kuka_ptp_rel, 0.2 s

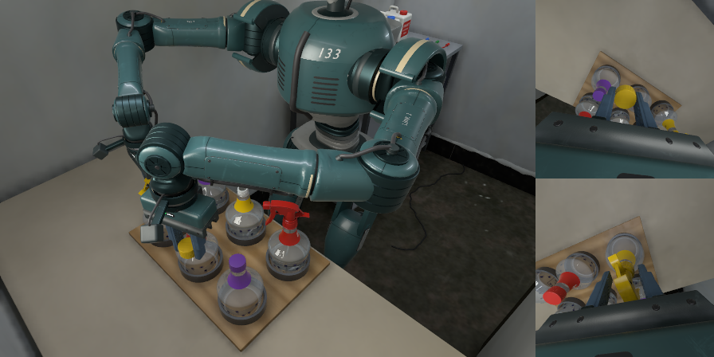R joints 98 37 -106 99 -86 79 68, 471 -160 174, 0 -1 -100, -14 -99 1, 46. L joints 91 22 -82 73 -91 98 72, 548 106 250, 0 0 -100, 35 -94 0, 32. Torso joints 434. Base. Camera 730 486 748, -53 -54 -65, -70 71 -1

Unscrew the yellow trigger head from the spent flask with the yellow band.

R: PTP_REL {A1 -1.60, A2 -0.30, A3 -0.66, A4 -0.41, A5 -1.39, A6 -1.44, A7 0.14}
L: PTP_REL {A1 -0.01, A2 -0.02, A3 -0.01, A4 -0.07, A5 0.00, A6 -0.01, A7 -0.04}
L: GRIP(0.1)
